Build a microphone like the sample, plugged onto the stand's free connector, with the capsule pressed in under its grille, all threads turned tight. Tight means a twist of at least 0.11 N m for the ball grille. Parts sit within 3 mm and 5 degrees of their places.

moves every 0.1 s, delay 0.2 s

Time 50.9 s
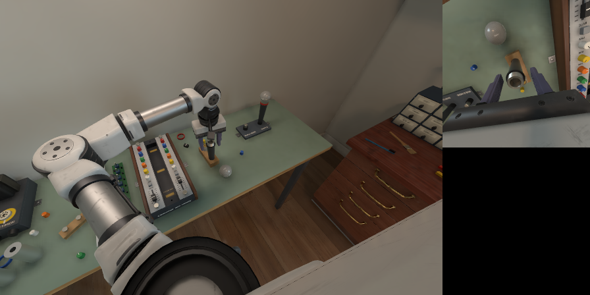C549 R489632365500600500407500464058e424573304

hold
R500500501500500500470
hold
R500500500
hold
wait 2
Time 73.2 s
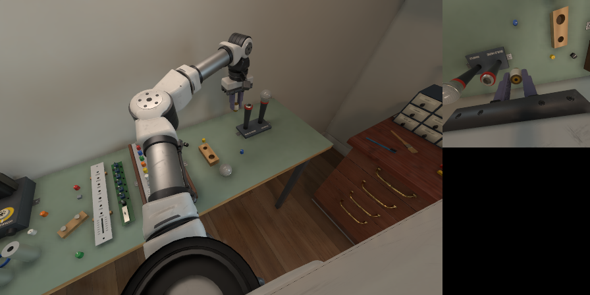C549 R519609406500600499412500452024e470562332

R525499520
R514503512
R505503505
R500502501
hold
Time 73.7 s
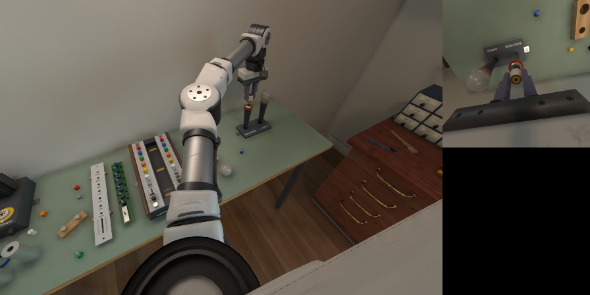C549 R530608414500600500412500452024e489562335

R500501500
hold
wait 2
R499505500
R499511500
R499513500
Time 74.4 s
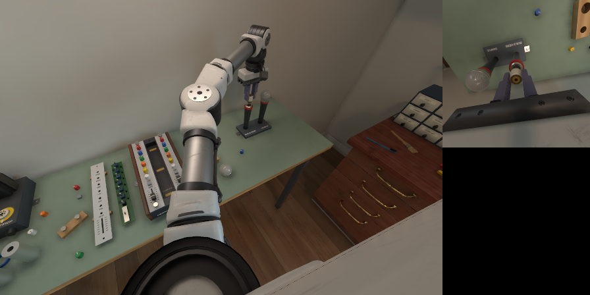C549 R530610414500600500412500452024e489562335

R500510500
R500508500
R500508500
R500506500
hold
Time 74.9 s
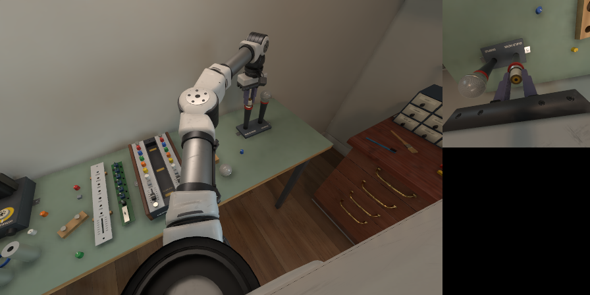C549 R530614414500600500412500452024e488565336

hold
R500506500
R500511500
R500515500
R500519500
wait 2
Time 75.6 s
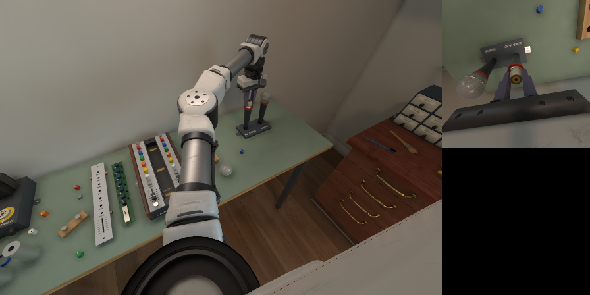C549 R530615415500600501412500452024e487566336

R500513500
R500507500
R500503499
R500499499
R500498499
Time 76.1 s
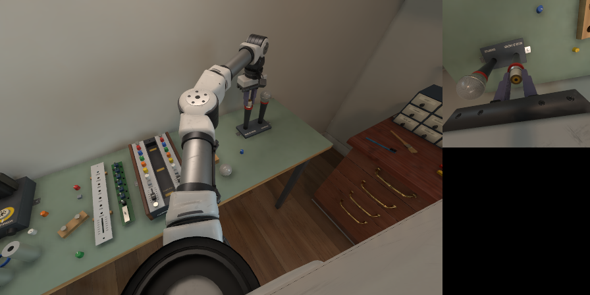C549 R530615414500600501412500452024e487565336

hold
hold
R500498499499500500519
hold
hold
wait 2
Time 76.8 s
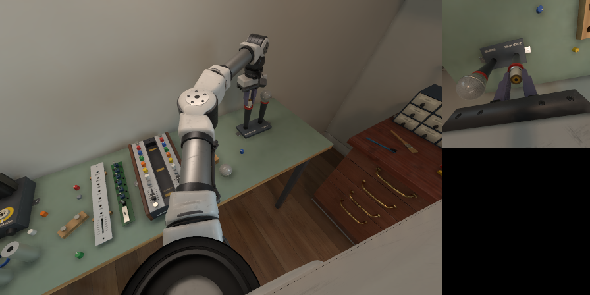C549 R530615414500600500412500452024e487565335

hold
R500501500500500500500
hold
hold
hold
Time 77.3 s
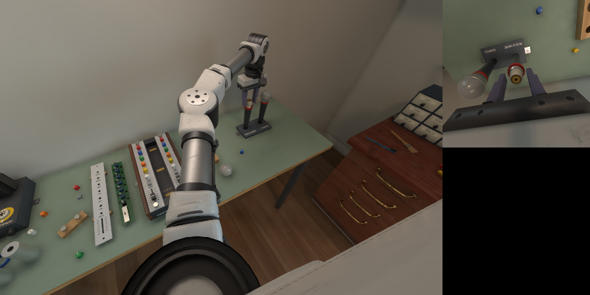C549 R530614414500600500412500452043e487565336

R500493500500498500526
R499484499500495500500
R497476493500488500500
R494475485500479500500
R488484472500469500500
R484495459500463500500
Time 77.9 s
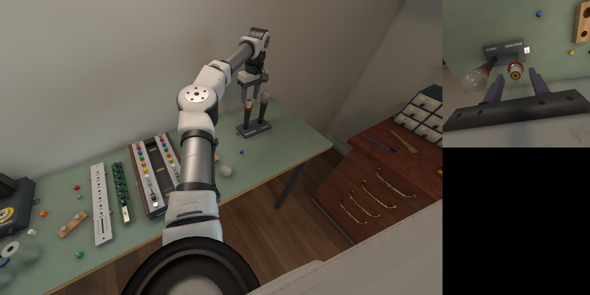C549 R529607412500600500419500442067e484561335

R480508450499459499500
R479516446499456499500
R478523446499454499500
R479526447499453499500
R479530448499453499500
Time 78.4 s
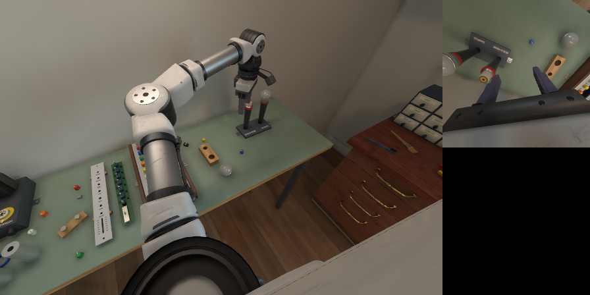C549 R521609390500600501474501403069e455559326

R480532449499453499500
R481534450499453499500
R481535452499454499500
R483535457499457499500
R485532463499462500500
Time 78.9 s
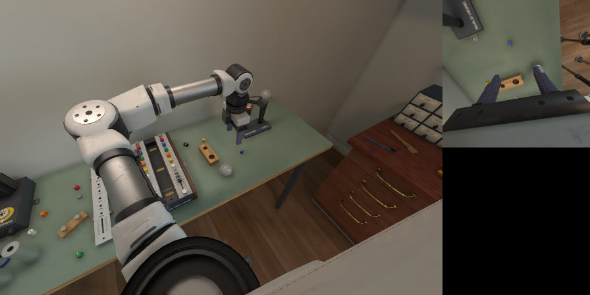C549 R510624364500600501554501416069e434561312

R490527473499470500500
R494521483499479500500
R497513492499488500500
R499507498
hold
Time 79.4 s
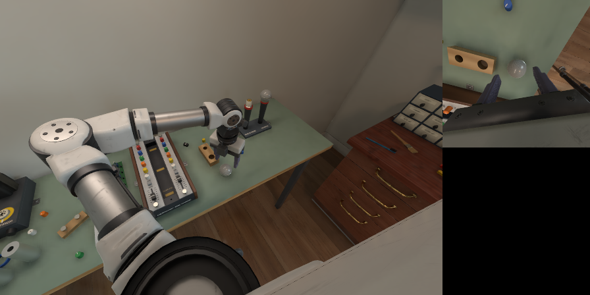C549 R505638349500600500590500456069e427564306

R500501501
hold
hold
R500506500
R500513500
R500519500
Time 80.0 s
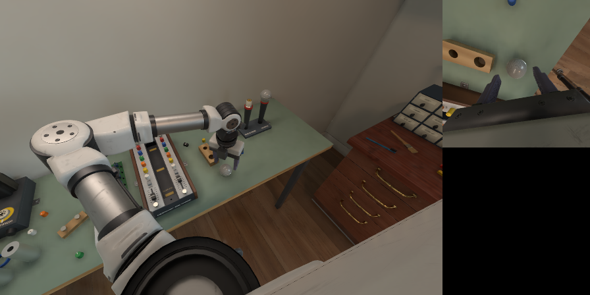C549 R504640349500600500590500457069e427565306

R500521499e500515502
R500520499
R499516500
R500508500
hold
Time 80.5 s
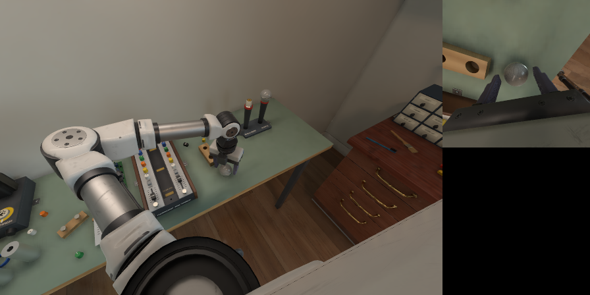C549 R504648349500600499590500457069e428571307

R500500500
hold
hold
hold
R500500500500500500476
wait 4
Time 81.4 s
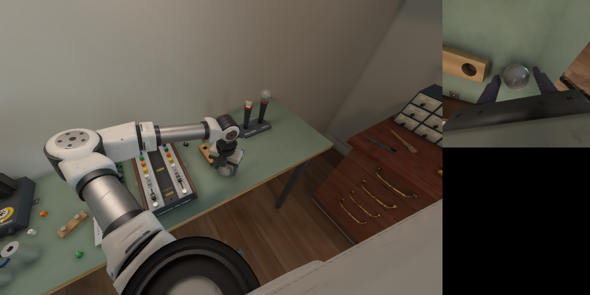C549 R504650349500600500590500457069e428571307

hold
hold
R500500500500500500494
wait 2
R500491501500496500500
R501481503500489500500
R504470511500476499500
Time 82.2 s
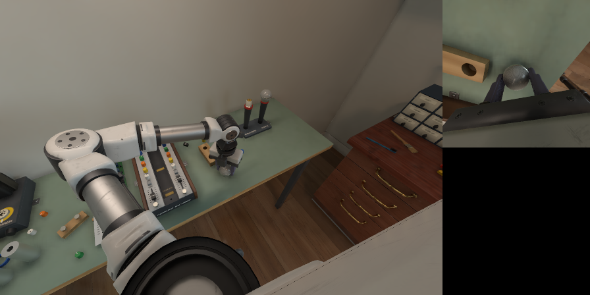C549 R504648349500600500592500461050e428571307

R509463520500465499500
R512459529500457500500
R515459535500453500500
R516461540500451500500
R517463542500451500500
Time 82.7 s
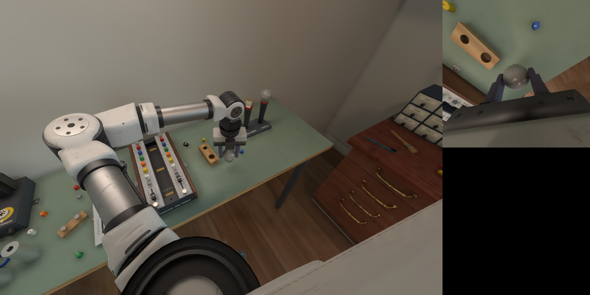C549 R510629362500600500596500528050e434561312

R518465543500451500500
R518467544500451500500
R519469545500451500500
R519471546501452500500
R519473547501452500500
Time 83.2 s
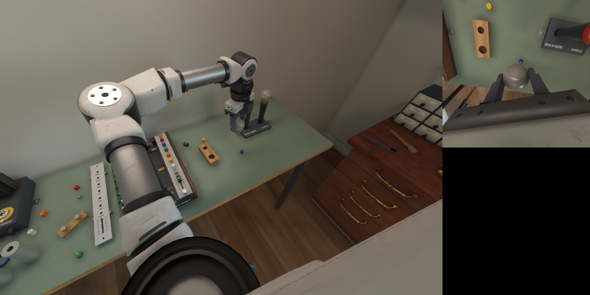C549 R518613383500600499548501588050e452552322

R519475548501451500500
R519479549501452500500
R518484547501455500500
R515493538500463500500
R511502527500473500500
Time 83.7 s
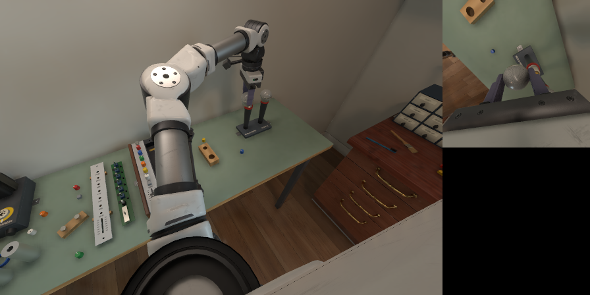C549 R528601407500600500467500594050e479550331

R505507515501484500500
R501505506501493501500
R499502501
R500501500500500500500
hold
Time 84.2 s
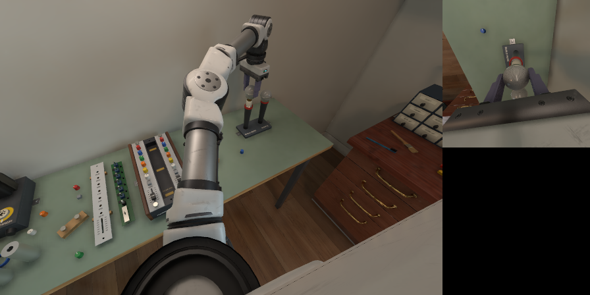C549 R531602414499600500442500582050e492553333

R500501500
hold
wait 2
R499506499
R499512499
R499516500
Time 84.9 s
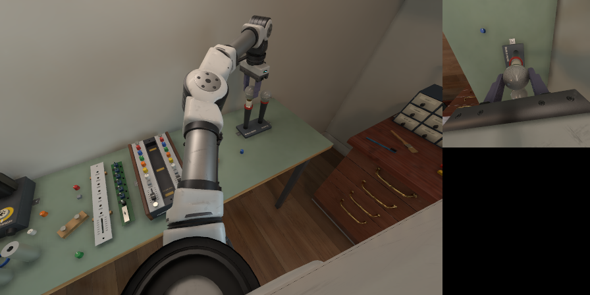C549 R531602414500600500442500582050e491554333

R500516500
R500514500
R500512500
R500510500
R500509500
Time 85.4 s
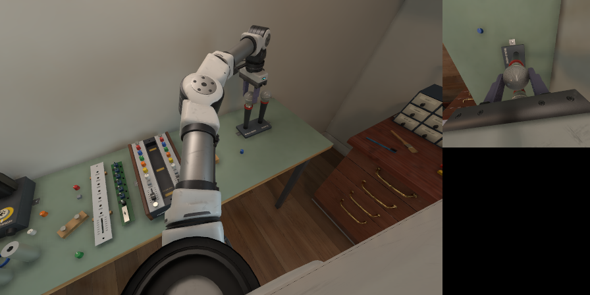C549 R530610414500600500442500582050e489557334

hold
hold
R500502500500516500500
R500502499500533500500
R500502499500546501500
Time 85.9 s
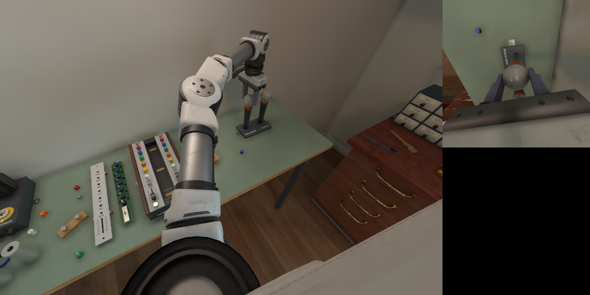C549 R530612414500600500444500583050e488557334

R500502499500552501500
R501502500500556501500
R501502499500556501500
R501502499500556500500
R501501499500556500500
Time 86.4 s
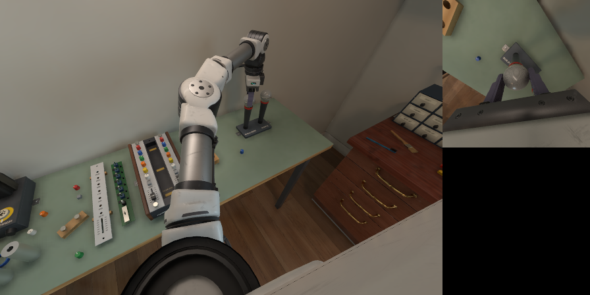C549 R530612414500600500534500594050e488559335

R501501499500556500500
R501501499500556500500
R501501499500556500500
R501501499500556500500
R500501499500557500500
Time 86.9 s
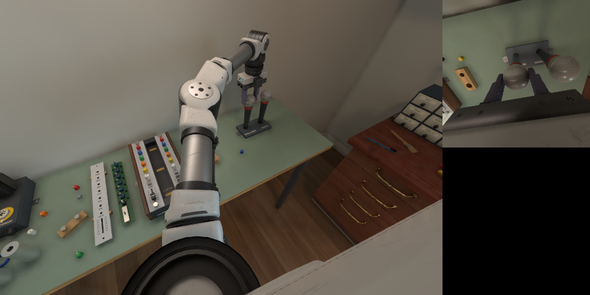C549 R530612414500600500594500534050e488560335

R500501499500557500500
R500501499500556500500
R500501499500556501500
R500501499500556501500
R500501499500556501500
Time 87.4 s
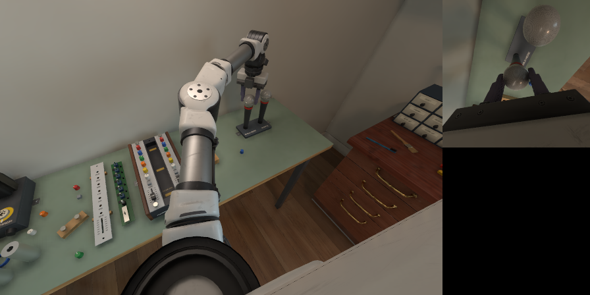C549 R530612414501600500581499441050e488561335

R500501499500556501500
R500501499500556501500
R500501499501556501500
R500501499501556500500
R500501499500556500500
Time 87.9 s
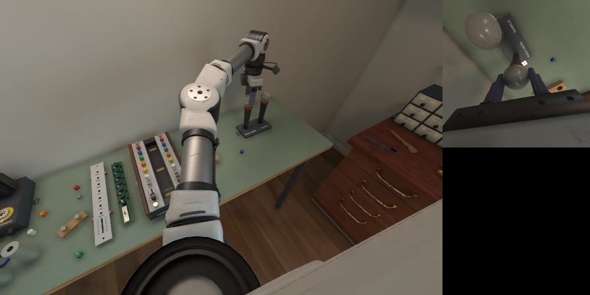C549 R530612414500600499496499400050e488562335

R500500499500556501500
R500500499500556501500
R500500499500556501500
R500500499500556500500
R500500499500555500500
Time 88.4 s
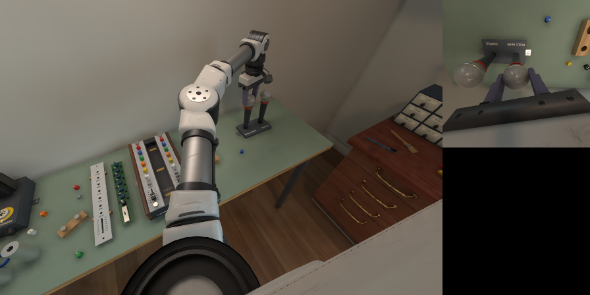C549 R530612414500600500410500456050e488563335

R500500499500551501500
R500500499500543501500
R500500499500526500500
hold
R500500499500502501500
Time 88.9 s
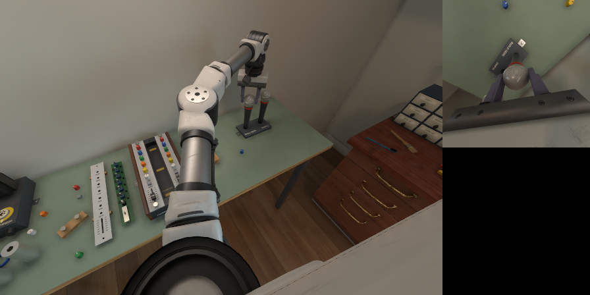C549 R530612414500600501404500529050e487563335

hold
R500500499499501500510
hold
hold
hold
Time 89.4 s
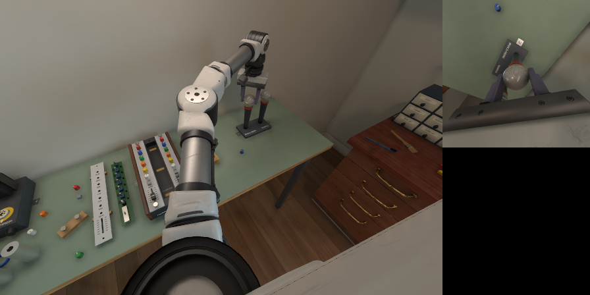C549 R530612414500600500406500534050e488563335

R499500500500497500500
R500500500500482500500
R500500500500466500500
R500500500500453500500
R500500500500446500500
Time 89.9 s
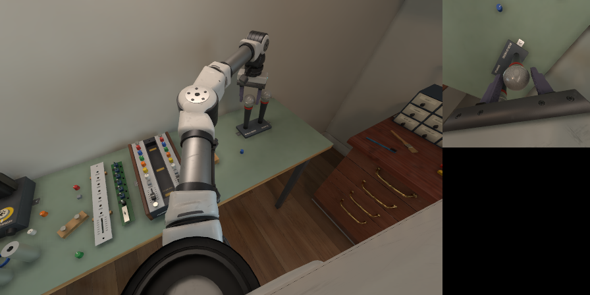C549 R530613414500600500401500511060e487563335

R500500500500443500500
R500500500500442499500
R500500500500442499500
R500500500499442499500
R500500500499442500500
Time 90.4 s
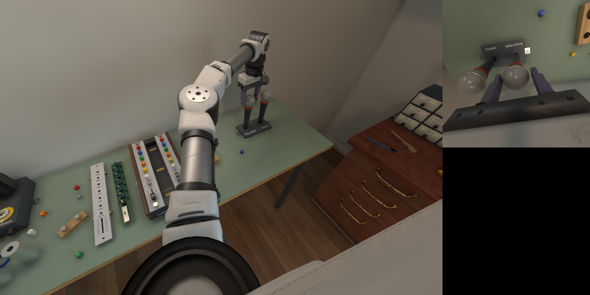C549 R530613414500600500436500423060e487562335

R500500500500442500500
R500500500500442500500
R500500500500442499500
R500500500500442499500
R500500500500442500500
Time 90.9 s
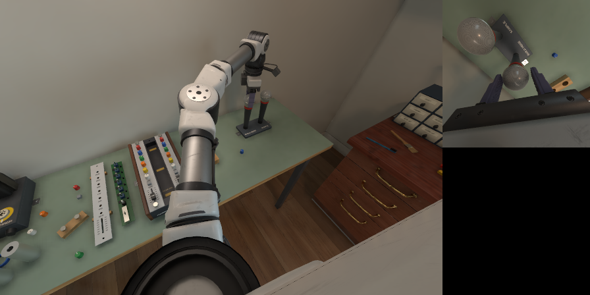C549 R530613414500600499523500403060e488562335

R500499500500442500500
R500499500500442500500
R500500500500442499500
R500501500500442499500
R500501500499442500500
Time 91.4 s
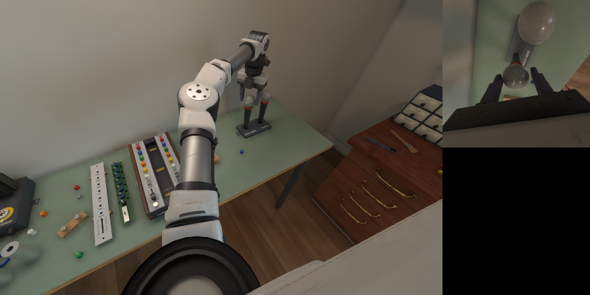C549 R530612414500600500595500469060e487561335

R500500500499442500500
R501499500500442500500
R500499500500443500500
R500500500500448499500
R500500501500456499500
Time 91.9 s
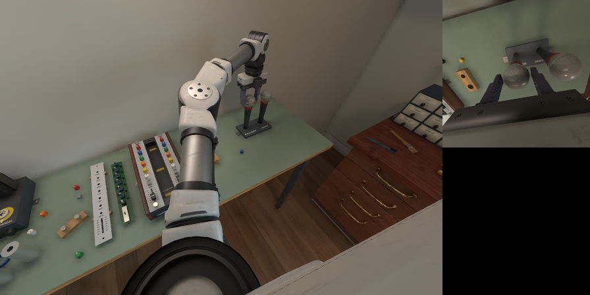C549 R530612414500600500576500565060e488560335

R500500500500473500500
R500500500
R500500500500498500500
R500500500500500500485
hold
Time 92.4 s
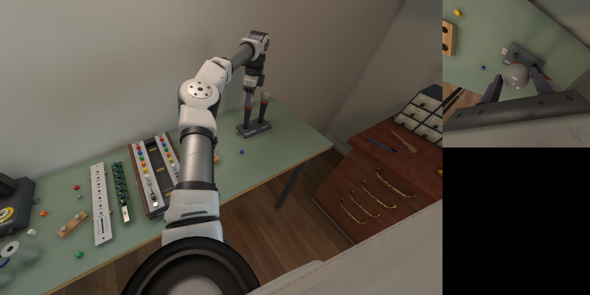C549 R530613414500600500533500594060e488559335

hold
hold
hold
hold
R500500499500503500494
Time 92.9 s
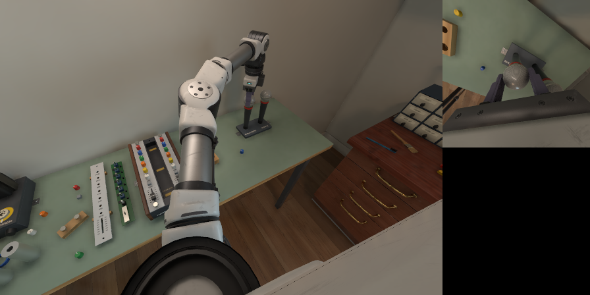C549 R530613414500600500533500594050e488559335

R500500499500517500500
R500500500500534500500
R500500500500547500500
R500500500500554501500
R500500500501557501500
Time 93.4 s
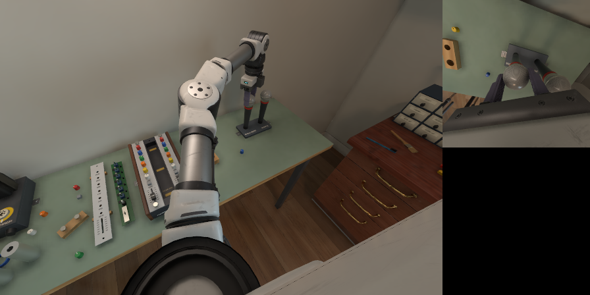C549 R530613414500600500575500566050e488560335

R500500500501558500500
R500500500500558500500
R500500500500558500500
R500500500500558501500
R500500500500558501500
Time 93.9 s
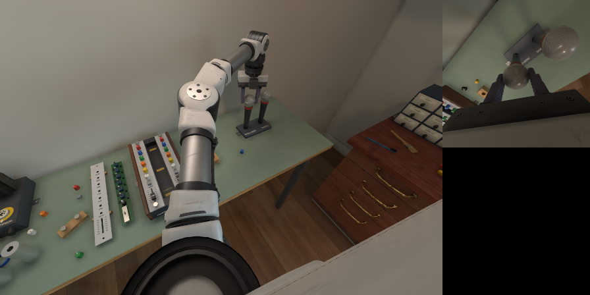C549 R530613414501600500598499481050e488561335

R500500500500558501500
R500500500501559501500
R500500500501558501500
R501500500501558501500
R501500499501558501500
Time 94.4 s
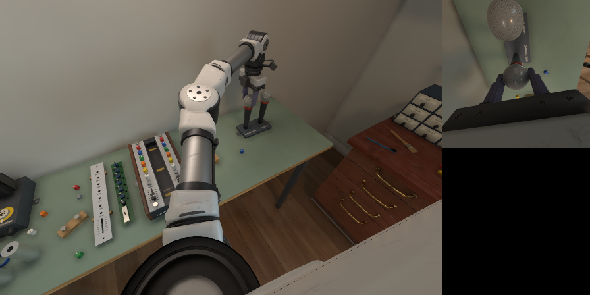C549 R530613414500600500534499406050e488562335

R501500499501558500500
R501500499500558500500
R501500499500558500500
R501500499500559501500
R501500499500559500500
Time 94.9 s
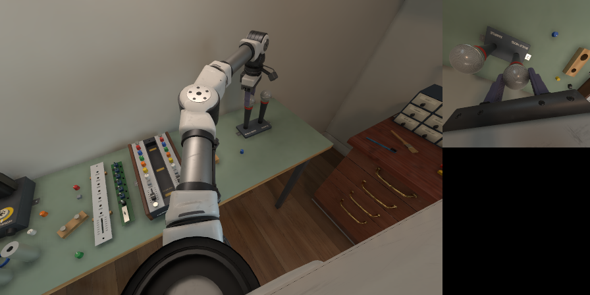C549 R530613414500600500438500421049e488563335

R501500498500558500500
R500500498500557500500
R500500498500553500500
R500500498500545500500
R500500498500527500500
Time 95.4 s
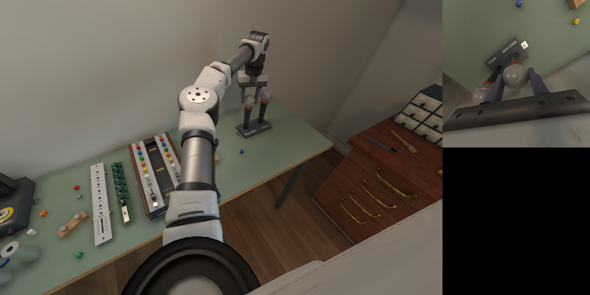C549 R530613414500600500402500518049e488563335

hold
hold
hold
R500500498499500500510
hold
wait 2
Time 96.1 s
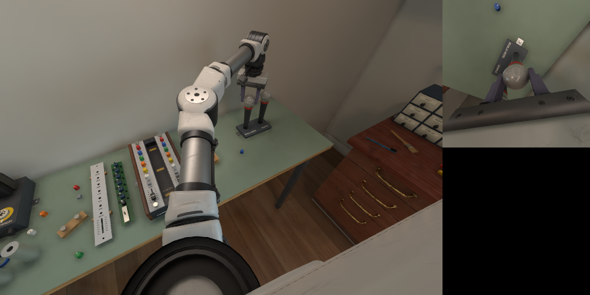C549 R530613414500600501406500534049e487563335

hold
hold
R500500500500490500500
R500500500500474500500
R500500500500459500500
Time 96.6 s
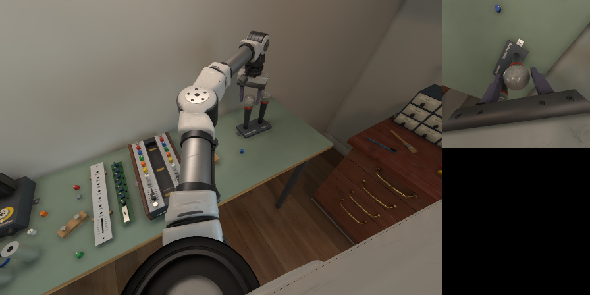C549 R531613414500600500403500525059e487563335

R500500500500449500500
R500500500500444500500
R500500500500442500500
R500500500500442499500
R500500500500442499500
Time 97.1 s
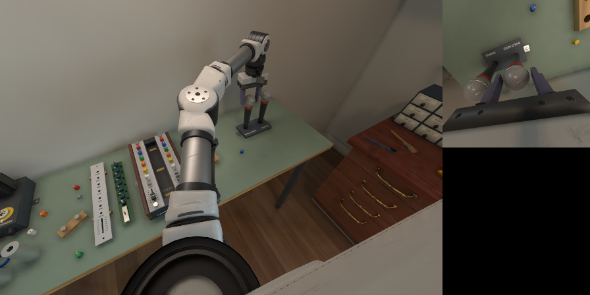C549 R530613414499600500422500437059e488563335

R499500500499442499500
R500500500499442499500
R500500500500442500500
R500500500500442500500
R500500500500442500500
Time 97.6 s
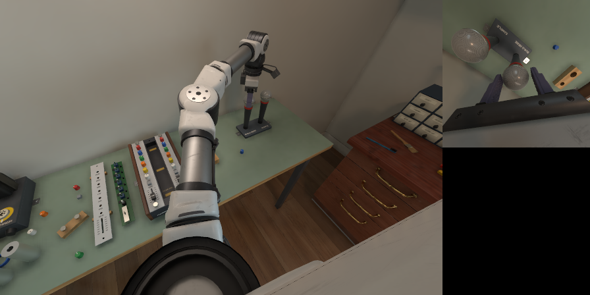C549 R530613414500600500503500400059e488562335

R500500501500442499500
R500500501500442499500
R500500500500442500500
R500499500500442500500
R501499500500442500500
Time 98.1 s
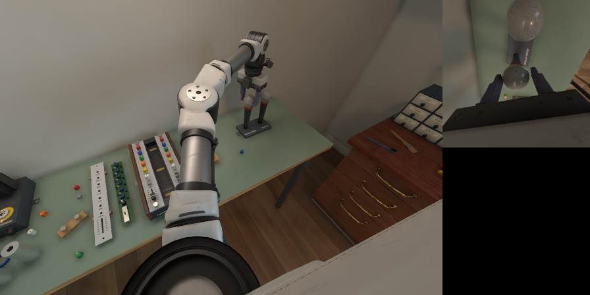C549 R530613414500600500587500451059e488562335

R500500500500442499500
R500501500500442499500
R499500500499442499500
R500500500499442500500
R500500500500445500500
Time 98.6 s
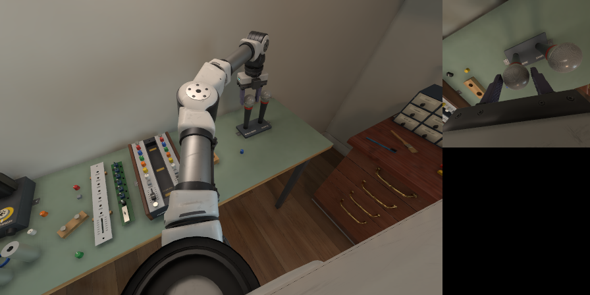C549 R530613414501600500587499549059e487561335

R500500500500451500500
R500500500500464500500
R500500500500482500500
hold
hold
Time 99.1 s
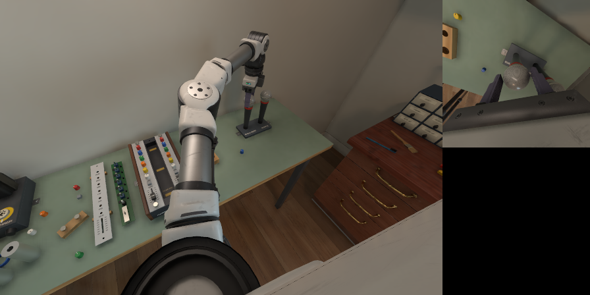C549 R530613414500600500533500594059e488560335

R500500500500501500486
hold
R500500500500500500500
hold
hold
